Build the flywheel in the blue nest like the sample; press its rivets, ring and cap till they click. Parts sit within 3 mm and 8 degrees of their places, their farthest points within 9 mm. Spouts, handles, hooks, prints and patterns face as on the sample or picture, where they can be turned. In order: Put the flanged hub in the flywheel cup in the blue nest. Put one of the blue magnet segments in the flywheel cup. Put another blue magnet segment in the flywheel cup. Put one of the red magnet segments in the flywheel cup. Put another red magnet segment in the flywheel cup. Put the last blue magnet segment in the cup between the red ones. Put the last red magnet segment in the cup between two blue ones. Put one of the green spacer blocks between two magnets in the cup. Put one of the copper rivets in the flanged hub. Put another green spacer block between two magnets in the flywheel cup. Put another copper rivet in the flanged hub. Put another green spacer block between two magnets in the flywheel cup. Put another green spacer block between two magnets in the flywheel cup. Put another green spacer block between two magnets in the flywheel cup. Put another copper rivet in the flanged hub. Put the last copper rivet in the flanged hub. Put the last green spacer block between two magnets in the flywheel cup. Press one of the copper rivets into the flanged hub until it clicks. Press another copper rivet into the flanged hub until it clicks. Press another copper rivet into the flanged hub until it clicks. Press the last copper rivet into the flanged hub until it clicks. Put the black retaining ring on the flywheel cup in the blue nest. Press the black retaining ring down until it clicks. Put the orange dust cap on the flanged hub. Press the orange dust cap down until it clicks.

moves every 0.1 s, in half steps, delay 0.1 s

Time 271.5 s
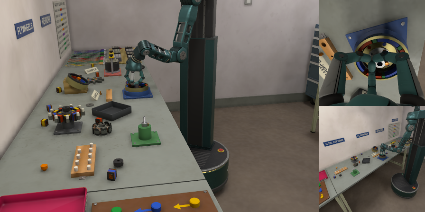C520 R460624675493600505581509442005t500489636i510506636m491505636e525586705

R502506499
R502510499m499500502
hold
hold
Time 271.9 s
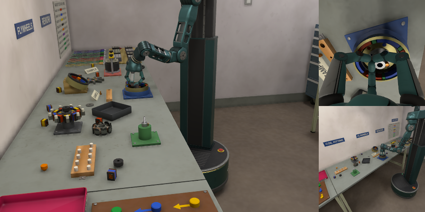C520 R460625675493600505581509441006t500489636i510506636m490506637e525586705

hold
Rt500495500i505503501m495503500
Ri506504501
Ri506504501m494503500
Rm496502499
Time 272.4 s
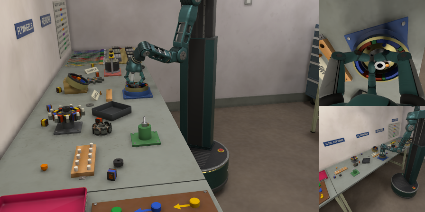C520 R460625675493600505581509441015t500484637i514508637m486508637e526586705

Ri502501500
Ri500500499
Ri498499499
Rm501499500
Ri498499500
R500490500i498499500m502499500
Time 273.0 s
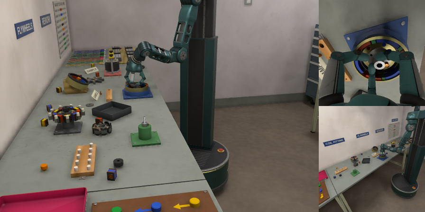C520 R461625675493600505581509441019t500484636i515509637m483510636e526586705

R500472500m502499500
R500458500i498499499m503498499
R500452500
R500464500
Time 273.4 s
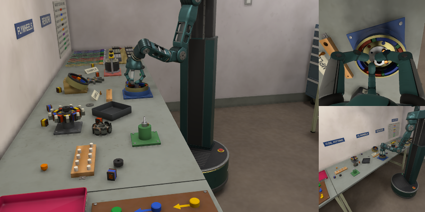C520 R461621675493600505581509441016t500484636i514508637m485509637e525586704

R500482500i501500500
hold
hold
hold
